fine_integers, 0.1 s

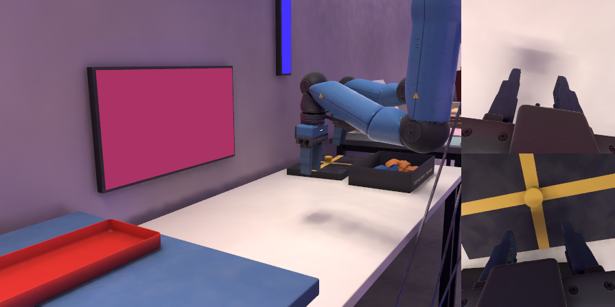R 567 -454 117, 14 2 -99, 10 -100 -1, 60. L 395 126 139, 5 -2 -100, 0 -100 2, 45. Base. Camera -141 1179 403, 60 -78 -18, -79 -61 -3
56654,-45436,11721,-31179,-1510,-2229,5960,39522,12570,13908,31217,-22,804,4513,0,0,0

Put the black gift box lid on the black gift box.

57794,-45253,10688,-31184,-1503,-2231,5960,39533,12574,13909,31215,-22,805,4513,-5,0,0
